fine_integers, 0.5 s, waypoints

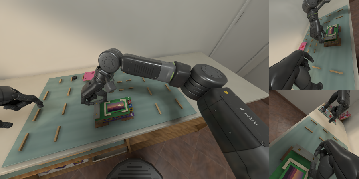R 414 175 65, -3 0 -100, -26 96 0, 10, tips 18 29 106, 18 64 108, 6 45 63, -10 43 55, -22 42 51. L 320 360 146, 0 0 -100, -82 58 0, 46, tips 14 -5 123, 15 -89 123, 7 -44 74, -10 -40 66, -21 -39 59. Base. Head 0 36. Camera 189 3 420, 66 0 -75, 0 -100 0
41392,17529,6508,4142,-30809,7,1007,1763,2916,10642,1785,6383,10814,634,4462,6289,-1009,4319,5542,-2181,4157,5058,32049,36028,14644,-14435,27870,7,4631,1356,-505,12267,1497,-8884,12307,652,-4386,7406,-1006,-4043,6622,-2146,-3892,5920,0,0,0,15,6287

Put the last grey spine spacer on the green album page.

41444,17519,5449,4140,-30809,10,0,1786,3345,10405,1882,5778,10544,634,4464,6280,-1024,4350,5523,-2137,4156,5055,32053,36015,14645,-14436,27872,7,4661,1349,-497,12265,1501,-8880,12311,654,-4370,7368,-1008,-4036,6580,-2122,-3894,5931,-12,-5,2,15,6284
